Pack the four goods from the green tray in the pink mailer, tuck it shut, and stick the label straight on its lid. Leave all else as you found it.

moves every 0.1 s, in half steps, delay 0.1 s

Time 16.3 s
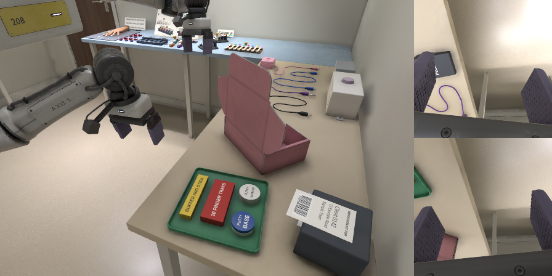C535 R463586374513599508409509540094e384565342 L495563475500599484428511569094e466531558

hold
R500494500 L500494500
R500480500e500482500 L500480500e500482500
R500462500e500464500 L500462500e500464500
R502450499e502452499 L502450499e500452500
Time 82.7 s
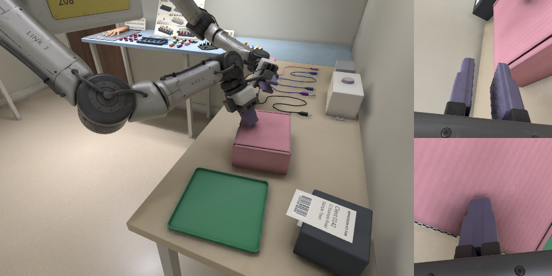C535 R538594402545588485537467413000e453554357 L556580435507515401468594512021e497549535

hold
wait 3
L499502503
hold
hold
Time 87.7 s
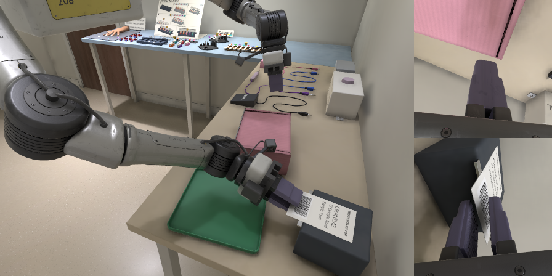C535 R550596329583526450522403487014e445544327 L557576419516594470530524592000e536530514

R500500500500500500496
hold
R500500500500500500497
hold
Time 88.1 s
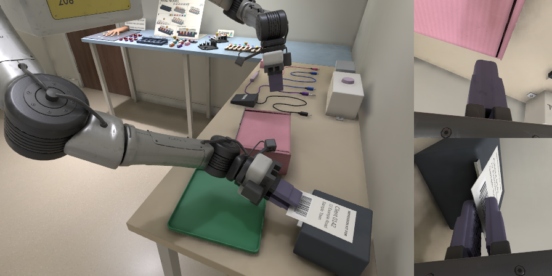C535 R550596329583526450522403487005e445544327 L557576419516594470530524592000e536530514

R500500500500500500497
hold
hold
R498510501
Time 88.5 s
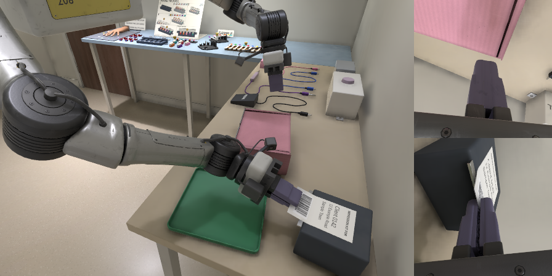C535 R550594329583524450521403487000e445543327 L557576419516594470530524592000e536530514

R495504503
R493494504
R492482506
R490472507
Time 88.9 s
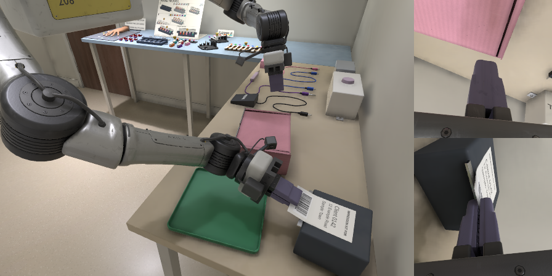C535 R549594330583525450521403487000e445543326 L557576419516594470530524592000e536530514

R493462504
R493454504
R490452507
R487454506
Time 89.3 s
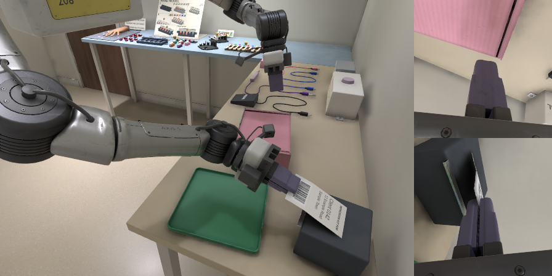C535 R547585331583526450522403487000e443540321 L557576419516594470530524592000e536530514

R491456504e497476478
R493462504
R497476502
hold
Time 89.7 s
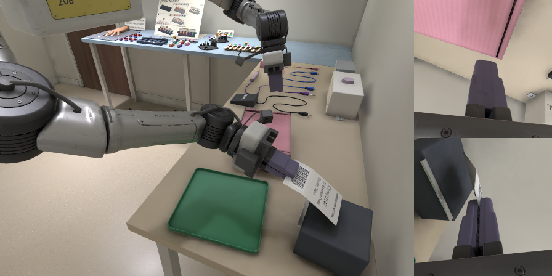C535 R545577332583526450522403487000e441536317 L557576419516594470530524592000e536530514

hold
hold
R503498512501484502500
R505496526499464503500
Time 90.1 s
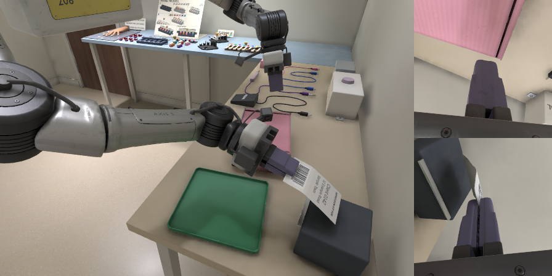C535 R545577332583526451522403487000e441535316 L557576420516594470530524592000e536530514

R506492534501448504500
R508490540501440504500e487462466
R509488547502436506500
R507488550502434506500
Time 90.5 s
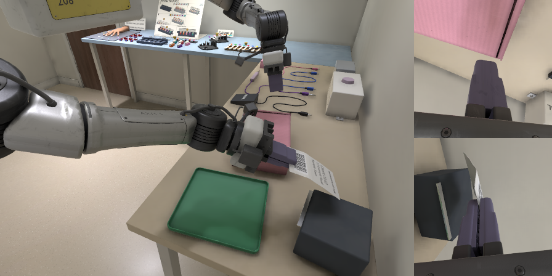C535 R547575340595529484528404496000e438530311 L557576419516594470530524592000e536530514

R504490567502434506500
R503492587499434506500
R503492606499436506500
R502494614499436506500
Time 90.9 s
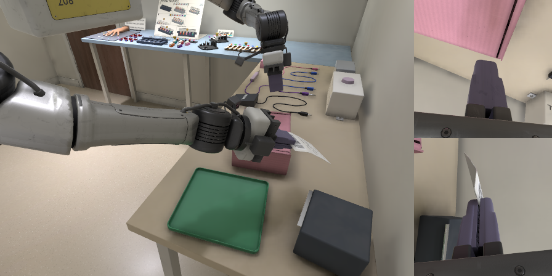C535 R548573355590533528531406510000e438525308 L557576419516594470530524592000e536530514

R498498605498436504500
R494502595496434505500
R492506582495434503500
R491506576495436503500
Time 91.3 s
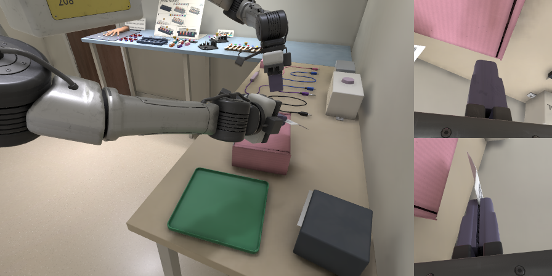C535 R547573376568537564526407526000e445527314 L557576419516594470530524592000e536530514

R489512570496436505500
R487514564496438505500
R490526545497454502500
R492538524498472501500
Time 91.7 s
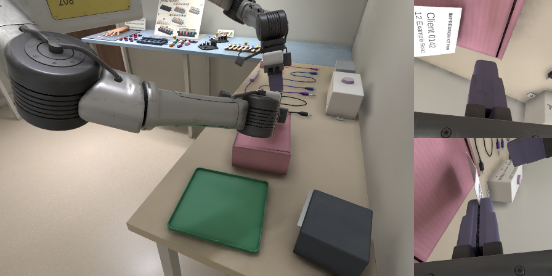C535 R545575389533540585514408537000e455529326 L557576419516594470530524592000e536530514

R494546506500486500500
R496542498
R498534497
R498530494
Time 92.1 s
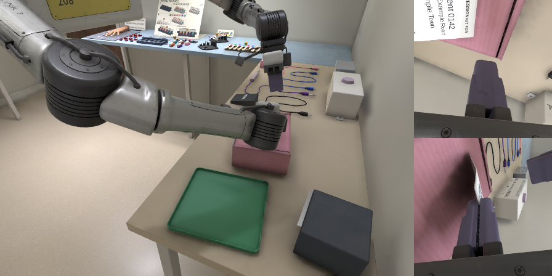C535 R545584391525540588511408539000e459533335 L557576420516594470530524592000e536530514

R498528494
R498528494
R498526494
R498522494
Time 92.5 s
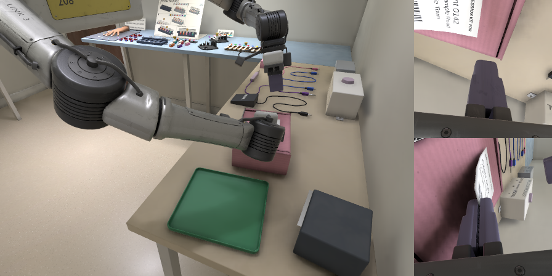C535 R544590390525540588511408539000e459537338 L557576419516594470530524592000e536530514

R499514496
R500506500
hold
hold
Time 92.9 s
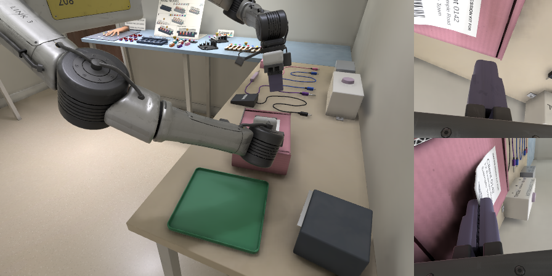C535 R544592389526540588511408539000e459538340 L557576419516594470530524592000e536530514

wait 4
R501500502
hold
hold
hold
L494518480
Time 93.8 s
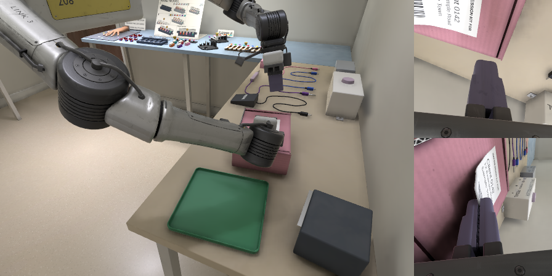C535 R544592389526540588511408539000e459538340 L557576419516594470530524592000e536530514

L489540459
L484556441
L482562437
L486558450
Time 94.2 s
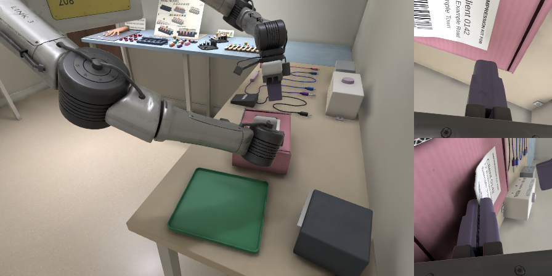C535 R544592389526540588511408539000e459538340 L555583412516594470530524592000e535537507

L491552468
L498540487
R500500500500500500514 L498530497
L500516500
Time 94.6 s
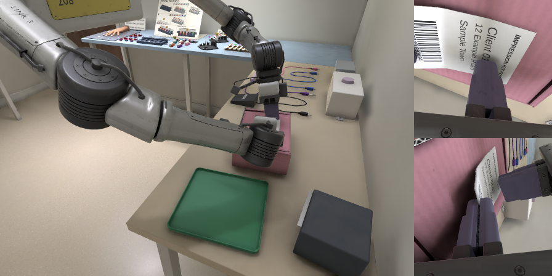C535 R544592389526540588511408539000e459538340 L553594405516594470530524592000e533545499

hold
R500500500
hold
hold
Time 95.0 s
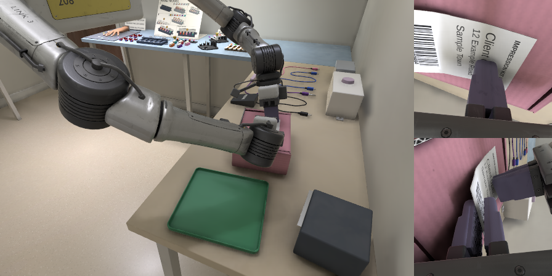C535 R544592389526540588511408539012e459538340 L553595405516594470530524592000e533546499

R499498498
R496496486
R492492474
R487486458
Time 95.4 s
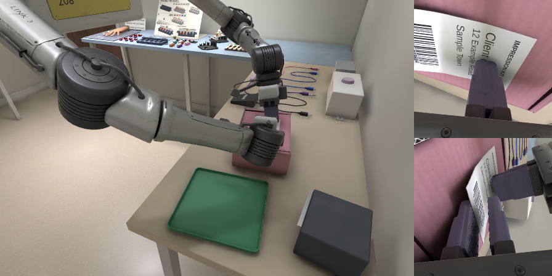C535 R544592389526540588511408539014e459538339 L553595405516594470530524592000e533546499

R484480451500500500540 L497504499
R481462446498500501540 L498492497
R476444446501500502540 L495478489
R457438454500500500540 L492476470
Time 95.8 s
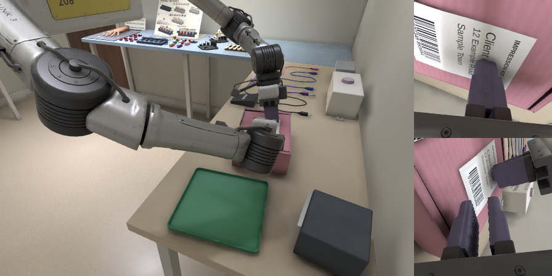C535 R541587379526541588511409539014e455535330 L553595405516594470530524592000e533546499

R436444466500500500540 L488486453
R417456481500500500540 L487504458
R408462489501500502540 L488516472
R406464496500498500538 L495522489
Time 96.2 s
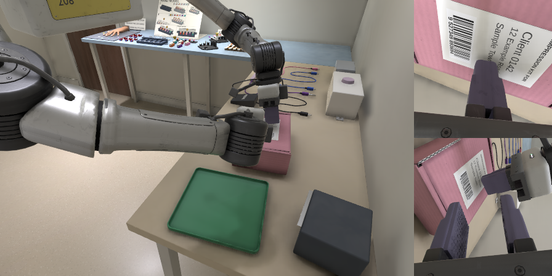C535 R529576372526541587511409539042e443528313 L551592397516594470530524592000e534548492

R408464496502498499500 L501522497
R423470496 L500514500
R440478497 L500504500
R468488499 L498492497e506492498
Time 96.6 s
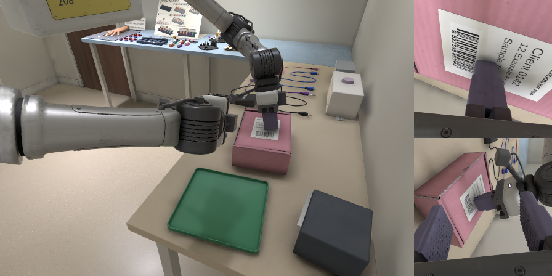C535 R511569371526541588511409539078e427523301 L551595396516594470530524592000e533549491

R488496501 L496478491
L493476471
L489486455
L487504456
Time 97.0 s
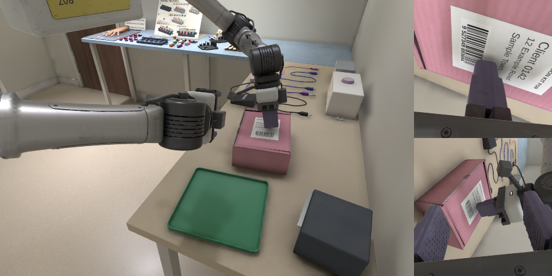C535 R507567371526540588511408539080e424522299 L550592393516594470530524592000e534548488

R499500498 L490514471
L497520488
L501522497
L500516500
